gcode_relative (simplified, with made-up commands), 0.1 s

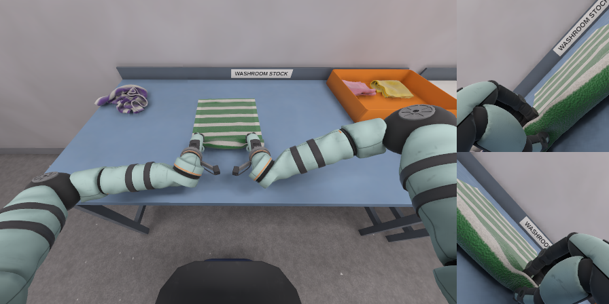R 573 -80 821, 53 2 -85, 85 3 53, 8, tips 13 29 105, 18 50 106, 4 50 105. L 569 104 824, 53 2 -85, -85 -3 -53, 5, tips 14 -33 102, 17 -51 104, 4 -51 104. Base. Head 0 40. Camera 191 0 1278, 60 0 -80, 0 -100 0

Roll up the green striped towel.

T1 G91 G1 X0.0 Y0.0 Z0.0 A0.0 B0.0 C0.0 S4.8
T2 G91 G1 X0.0 Y0.0 Z0.0 A0.0 B0.0 C0.0 S0.0
T2 M100 (thumb) -1.0 1.9 2.1
T2 M100 (index) -0.5 -0.4 1.2
